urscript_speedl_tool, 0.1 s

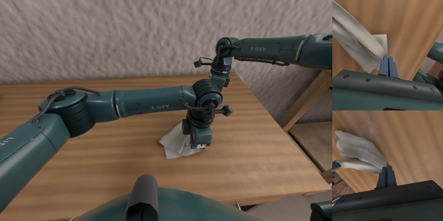R 178 395 458, -13 98 -15, 26 19 95, 3. L 92 423 266, -1 100 -1, 8 -1 -100, 2. Base. Head -7 45. Camera 1296, 0 70 71, 100 0 0

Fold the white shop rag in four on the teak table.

speedl(in_tool([0.009, -0.035, -0.137, -0.09, 0.10, -0.12]), a=5) # right
rq_move(243) # right
speedl(in_tool([-0.063, -0.012, -0.145, 0.07, 0.09, 0.01]), a=5) # left
rq_move(247) # left
set_base([0.000, 0.000, 0.00])
set_head([0.00, 0.00])
